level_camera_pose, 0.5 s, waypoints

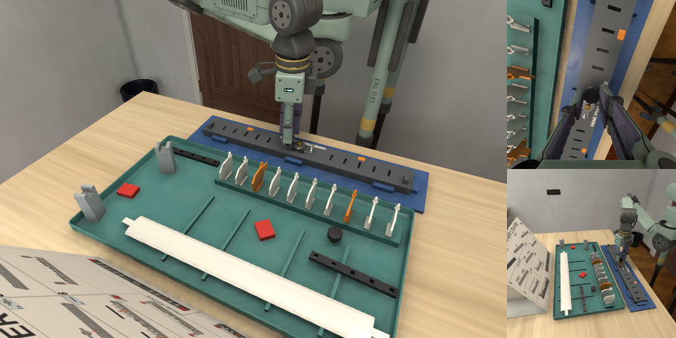R 68 403 568, 1 100 0, 21 0 98, 27. Base. Camera 468, -2 67 74, 100 2 0
R517601392501600500521500598027 B500500500

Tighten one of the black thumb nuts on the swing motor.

R517601392500600500417500556034
